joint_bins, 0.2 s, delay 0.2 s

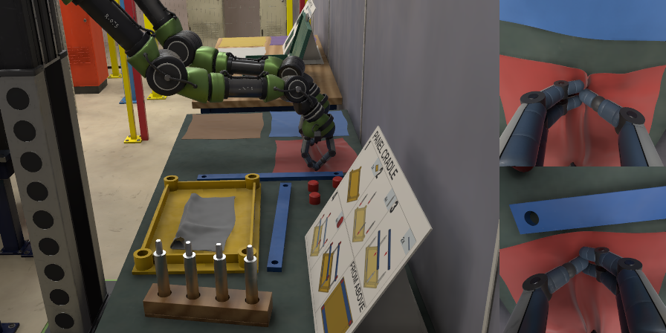R joints -16 31 52 -14 -46 -158, 687 -61 14, -1 0 -100, -100 -2 1, 0, tips 0 -2 141, 12 4 144, -12 5 144. L joints -10 27 59 -9 -47 -166, 685 130 15, -1 0 -100, 100 1 -1, 0, tips 0 4 141, 12 -7 144, -12 -7 144. Torso joints 717. Base. Camera 612 -1554 668, -7 91 -40, 100 6 -4

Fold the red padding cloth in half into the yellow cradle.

128 128 128 128 128 128 1 128 132 127 128 125 128 128 128 128 128 128 128 128 128 128 0 128 128 128 128 128 128 128 128 128 128 128 128 128
